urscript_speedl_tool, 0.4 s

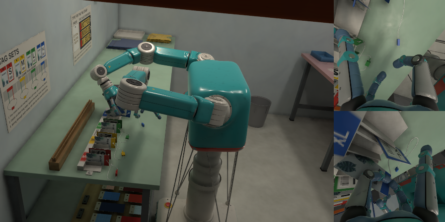R -165 724 1367, 58 77 -25, 79 -61 -4, 0, tips 0 -6 111, 84 0 118, 0 6 110, -75 0 122. L -69 698 1276, 2 99 10, 32 -10 94, 24, tips 0 19 111, 94 0 111, 0 -19 111, -96 0 108. Base. Camera 788, 4 46 89, 100 -8 0

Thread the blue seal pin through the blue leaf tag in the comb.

speedl(in_tool([-0.002, 0.000, -0.010, -0.14, -0.02, 0.02]), a=5) # right
rq_move(255) # right
set_thumb([0.000, 0.000, 0.000]) # right
set_index([0.000, 0.000, 0.000]) # right
set_middle([0.000, 0.000, 0.000]) # right
set_ring([0.000, 0.000, 0.000]) # right
speedl(in_tool([0.012, 0.101, 0.074, 0.16, -0.11, 1.48]), a=5) # left
rq_move(206) # left
set_thumb([0.000, 0.000, 0.000]) # left
set_index([0.000, 0.000, 0.000]) # left
set_middle([0.000, 0.000, 0.000]) # left
set_ring([0.000, 0.000, 0.000]) # left
set_base([0.000, 0.000, 0.000])
